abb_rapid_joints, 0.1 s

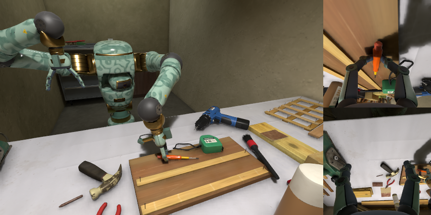R joints 124 55 -85 115 114 -106 -26, 352 -171 978, 0 0 -100, 0 100 0, 83, tips 0 -50 96, 0 49 97. L joints 110 11 -125 61 100 -75 27, 543 104 778, 10 27 -96, -94 33 0, 8, tips 0 9 96, 0 -9 96. Torso joints 231. Camera 904 -37 1133, -86 29 -43, 32 95 1
T_ROB_R: MoveAbsJ [124.4,54.6,-84.9,114.7,114.3,-106.3,-25.7], vmax, fine, tool0;
T_ROB_R: g_MoveTo 83.2;
T_ROB_R: Set_thumb [0.0,-49.5,96.4];
T_ROB_R: Set_index [0.0,49.0,96.9];
T_ROB_L: MoveAbsJ [109.9,10.6,-124.6,60.6,100.3,-74.9,27.4], vmax, fine, tool0;
T_ROB_L: g_MoveTo 7.8;
T_ROB_L: Set_thumb [0.0,9.4,96.2];
T_ROB_L: Set_index [0.0,-9.3,96.0];
Set_torso [230.6];

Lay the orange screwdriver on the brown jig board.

T_ROB_L: MoveAbsJ [110.0,10.7,-124.6,60.6,100.3,-74.9,27.4], vmax, fine, tool0;
T_ROB_L: g_MoveTo 0.0;
T_ROB_L: Set_thumb [0.0,-10.7,84.8];
T_ROB_L: Set_index [0.0,18.7,76.0];
